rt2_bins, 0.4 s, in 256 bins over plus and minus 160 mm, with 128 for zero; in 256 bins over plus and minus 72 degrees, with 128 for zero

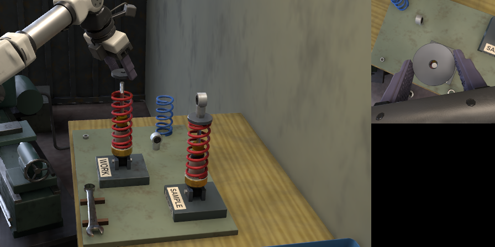R 678 22 315, 37 33 -87, 67 -74 0, 57. Base. Camera 709 -1298 798, 9 90 -43, 100 -8 5

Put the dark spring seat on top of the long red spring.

0 127 128 125 128 128 128 147 128 128 128
